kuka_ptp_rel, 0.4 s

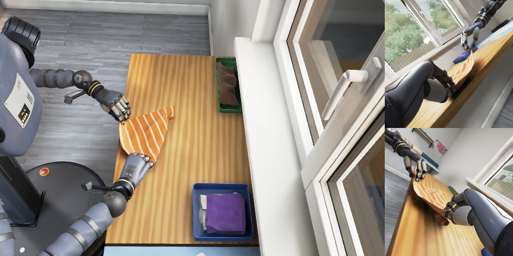R joints 56 60 -81 115 129 -17 -68, 454 -71 818, 18 53 -83, 26 79 56, 0, tips 18 49 123, 21 61 125, 4 49 125, -12 52 120, -28 52 109. L joints -34 17 3 136 68 -33 -52, 370 134 789, 55 -41 -73, -59 43 -69, 0, tips 17 -39 123, 22 -52 125, 4 -51 123, -12 -49 121, -27 -50 109. Torso joints 591. Base. Camera 577 -668 1846, 4 59 -80, 100 0 5

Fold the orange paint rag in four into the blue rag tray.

R: PTP_REL {A1 10.34, A2 1.36, A3 -7.52, A4 2.92, A5 -5.69, A6 4.93, A7 12.02}
L: PTP_REL {A1 15.41, A2 8.26, A3 1.64, A4 -1.38, A5 1.25, A6 -13.79, A7 13.23}
L: SET_thumb({thumb_x -1.2, thumb_y 4.7, thumb_z 2.4})
L: SET_index({index_x -0.2, index_y -1.9, index_z 1.2})
L: SET_middle({middle_x -0.3, middle_y -0.5, middle_z 0.3})
L: SET_ring({ring_x -0.1, ring_y 1.4, ring_z -0.8})
L: SET_little({little_x 0.1, little_y 1.0, little_z 0.0})
